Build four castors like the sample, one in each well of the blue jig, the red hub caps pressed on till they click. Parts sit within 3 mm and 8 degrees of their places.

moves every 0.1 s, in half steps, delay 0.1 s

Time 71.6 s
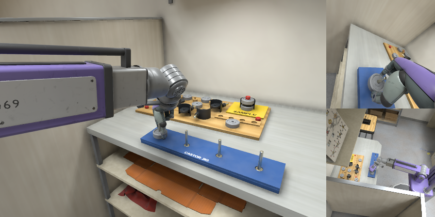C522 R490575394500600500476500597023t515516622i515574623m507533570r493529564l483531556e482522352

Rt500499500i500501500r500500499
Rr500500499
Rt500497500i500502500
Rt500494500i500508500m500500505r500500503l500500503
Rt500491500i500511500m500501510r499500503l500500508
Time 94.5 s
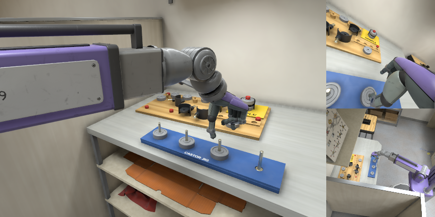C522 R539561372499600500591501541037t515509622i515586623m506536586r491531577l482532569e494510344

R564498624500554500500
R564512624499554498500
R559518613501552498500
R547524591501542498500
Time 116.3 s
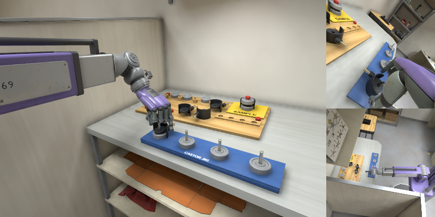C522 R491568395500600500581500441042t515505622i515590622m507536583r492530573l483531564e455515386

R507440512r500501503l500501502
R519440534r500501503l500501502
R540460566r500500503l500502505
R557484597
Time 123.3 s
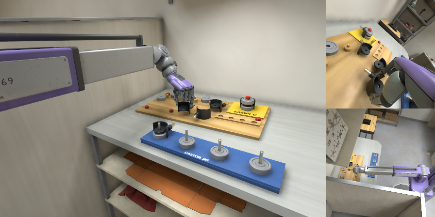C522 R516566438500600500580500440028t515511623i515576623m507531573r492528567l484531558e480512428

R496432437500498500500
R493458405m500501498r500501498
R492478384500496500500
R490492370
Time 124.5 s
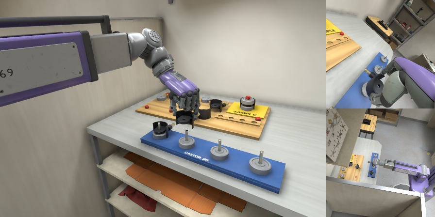C522 R511554376500600500583500444028t515511623i515576623m507532570r492529565l483531557e470504367

R499498473
hold
R501500496
hold
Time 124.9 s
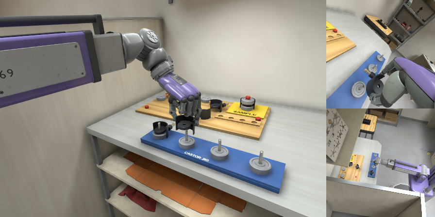C522 R510554371500600501583500445028t515511623i515576623m507532570r492529565l483531557e469504363

hold
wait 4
R502504506
R503508512
R506514521502502499500
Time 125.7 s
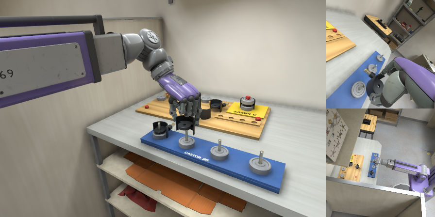C522 R511554372500600500583500445028t515511623i515576623m507532570r492529565l483531557e469505365

R507516527
R508518529502502499500
R507516525504502499500
R504512515
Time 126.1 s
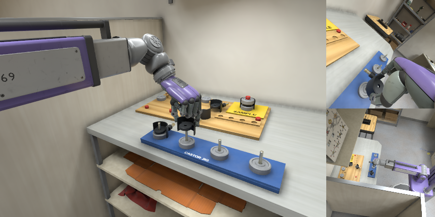C522 R512558377500600501583500444028t515511623i515576623m507532570r492529565l483531557e471508370

R502508508
R502506501
R502506499
R499508498
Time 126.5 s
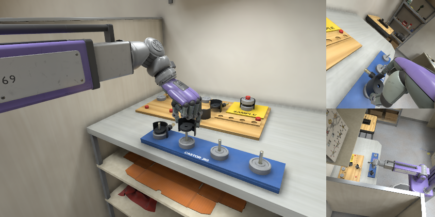C522 R513560379501600503582501443028t515511623i515576623m507532570r492529565l483531557e472509371

R499508498
hold
hold
hold
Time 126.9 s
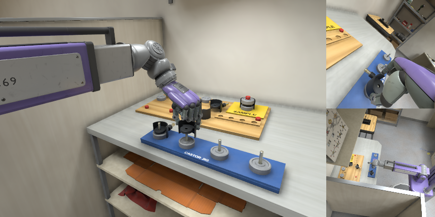C522 R513561379501600503582501443028t515511623i515576623m507532570r492529565l483531557e472510371

R499500498
R499506498
R499516498
R500524500
R500528500
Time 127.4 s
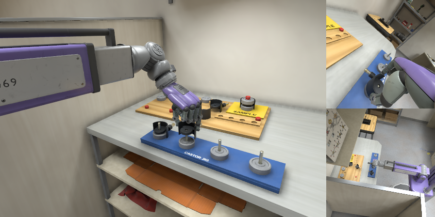C522 R513564379501600503582501443028t515511623i515576623m507532570r492529565l483531557e472513371

R499530498t501519496i502479497
R499520498t501507499i501493499
R499512498t500499500i500501500r500500501
Rr500500501
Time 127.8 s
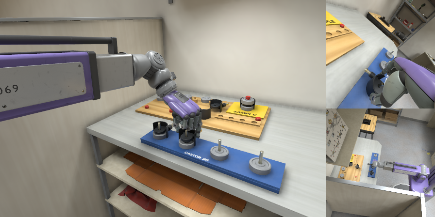C522 R513569379501600503582501443029t516511623i515578623m507532570r492529565l483531557e472516371

Rt499498500i500499500r500500499
Ri500499500r500500499
Rt500497500i500502500
Rt500494499i500509499m500501505r500500503l500500502
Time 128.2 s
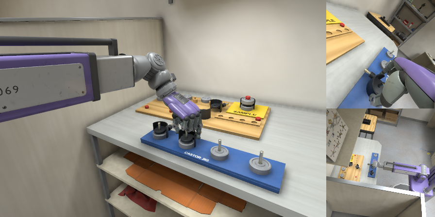C522 R513569379501600503582501443032t515508623i515579623m507532570r492529565l483531557e472517371

Rt500492499i500513499m500502509r499501505l499500505
Rt500496499i500509499m500503510r499501506l500499508
Rt500501500i500503500m499503509l500501509
R501498498t500504500m499502508r500501503l500501504
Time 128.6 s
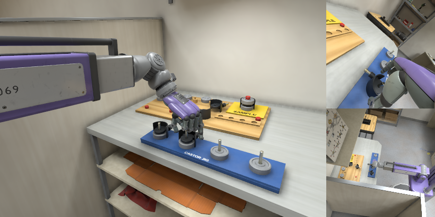C522 R513569379501600503582501443046t515502622i515590622m507534579r492530571l483530562e472517371

R501486498m499501506r500501503l500501503
R499474498m500501504r500501503l500501502
R500468500
R502468506r500501503l500501502
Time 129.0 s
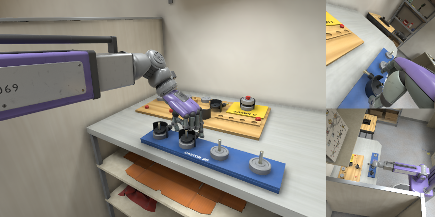C522 R513566379501600503582501443042t515505622i515589622m506536586r492531575l482531566e472513371

R511478524498498501500m500500501l500501502
R522490550l500501504
R537498583496496501500
R548500609495494503500l500500502
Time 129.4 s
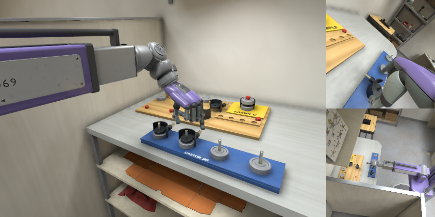C522 R516563386500600501583501444042t515506622i515589622m506536587r492532578l482532569e476511381

R553500622495492503500
R554498626494492502500
R549498620494492502500
R546498612496494501500
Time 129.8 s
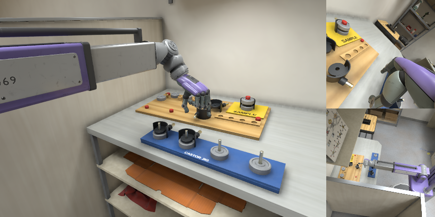C522 R526563411498600496586500448042t515506622i515589622m506536587r492532578l482532570e488512406

R537498585499496502500
R527498563498496501500
R516498537
R507498517
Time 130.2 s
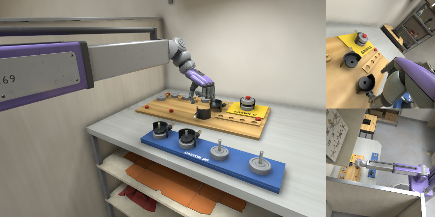C522 R533563427497600493587499451042t515506622i515589622m506536587r492532578l482532570e495512421

hold
R499498498
hold
hold
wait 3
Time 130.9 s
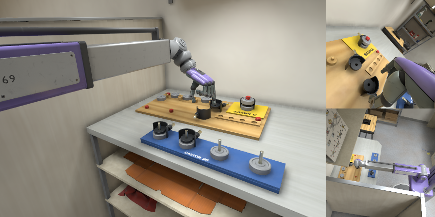C522 R534563429497600494587499451042t515506622i515589622m506536587r492532578l482532570e495512421

R499500498
R499506498
R499516498501498502500
R499526498
R501530498
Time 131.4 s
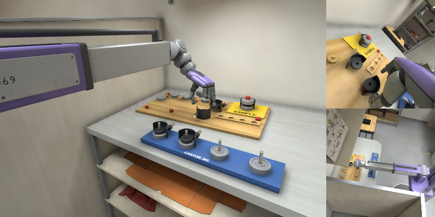C522 R534566429496600494588500452042t515506622i515589622m506536587r492532578l482532570e495515421

R501530498i500498500
R499520498t500504500i500495501
R499510498
R499502498i500493501
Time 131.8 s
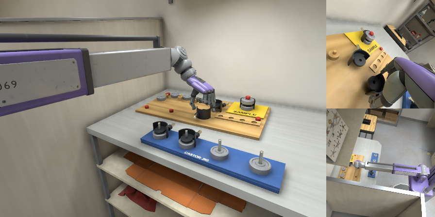C522 R534571429497600494588500452038t515508622i515586623m506536587r492532578l482532570e495519421

Ri500494500
Rt500501500i500496500
Rt500502500i500497500
Rt500503500i500495500
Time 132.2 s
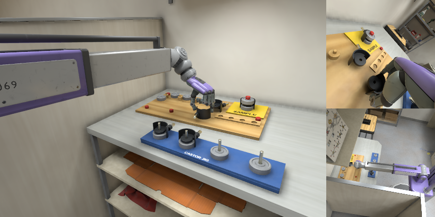C522 R534571429497600494588500452033t515510622i515580623m506536587r492532578l482532570e495519421

Rt500501500i500497500
Rt501509499i501489499m500499498r500499498l501500499
Rt501519497i502480498m500498496r500499496l501499496
Rt502525495i503474496m500498496l502499496
Rm500498496r500499496l502499496
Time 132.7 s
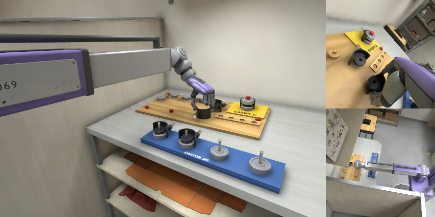C522 R534571429496600494588500452030t515511622i515578623m506535584r492531576l482532568e495519421

Rt502526494i503472495m500498496r500499496l502500496
R499490498m500498496r500499496l501499496
R499474498m500499496r500499496l501499496
R501452496500498500500i502472495m501499496r500499496l500499496
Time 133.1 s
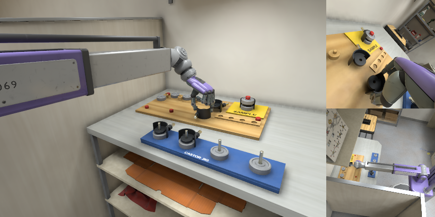C522 R534570429496600494588500452028t515513622i516578623m506533580r492530572l484531563e495517421

R502434491500492500500m501499496r500499496
R506436478500476500500m500499496r500499496l500500498
R510454458500456500500m500499496r500499496l500501498
R513478441500438500500
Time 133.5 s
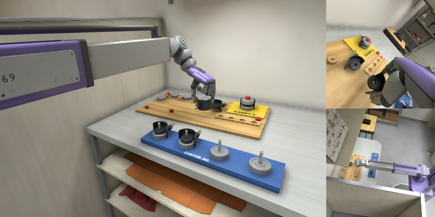C522 R535559426497600493593500462027t516513622i515578623m507531575r492529568l483530559e494507413

R516490429502426499500t501525494m500500497r500500496l500501499
R518496427502420499500
R517496425502418499500
R517498425502418499500m500501498r500501498
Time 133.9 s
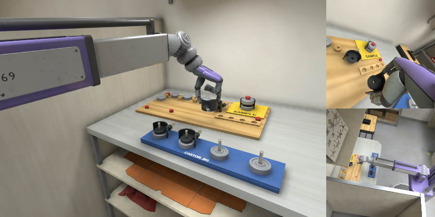C522 R538557413500600493599501513027t515513622i515578623m507531572r492528565l483531557e495506386

R519498423502416499500
R519498423502416499500
R519498423500416500500
R519498424500418500500
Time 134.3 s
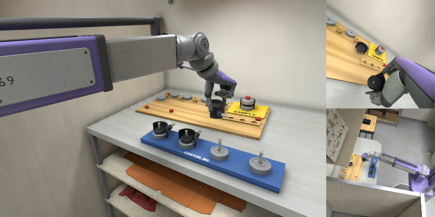C522 R542557397505600494575500566027t515513622i515578623m507532570r493529564l483531557e503507360

R520498426500418500500
R519498424502418501500
R519498424501418502500
R519500424501416502500
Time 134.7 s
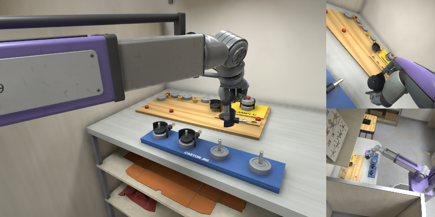C522 R545557383507600498527500596027t515513622i515578623m507532570r493529564l483531557e518507342

R519500424501414502500
R519500424499414502500
R519498424499416502500
R518498429499420502500
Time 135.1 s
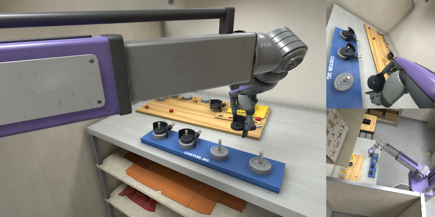C522 R549557368508600502469500595027t515513622i515578623m507532570r493529564l483531557e536507331

R519498431499424502500
R515498440499434502500
R512498453497448503500
R507498471496466501500
